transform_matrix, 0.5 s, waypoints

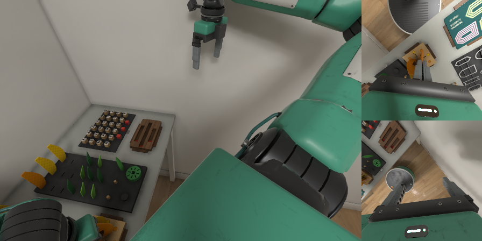R 411 -528 402, 0 0 -100, 0 -100 0, 110. L 314 53 148, 0 1 -100, 23 97 1, 2. Base. Camera 109 -63 654, 47 -52 -71, -74 -67 0
right matrix: 1.000 0.000 -0.003 0.411 0.000 -1.000 0.002 -0.528 -0.003 -0.002 -1.000 0.402; gripper: 0.110
left matrix: -0.973 0.232 -0.003 0.314 0.232 0.973 0.009 0.053 0.005 0.008 -1.000 0.148; gripper: 0.002
base: 0.000 0.000 0.000

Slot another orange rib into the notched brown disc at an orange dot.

right matrix: 1.000 0.000 -0.001 0.410 0.000 -1.000 0.001 -0.527 -0.001 -0.001 -1.000 0.402
left matrix: -0.973 0.230 -0.001 0.319 0.230 0.973 0.006 0.052 0.003 0.005 -1.000 0.146; gripper: 0.000
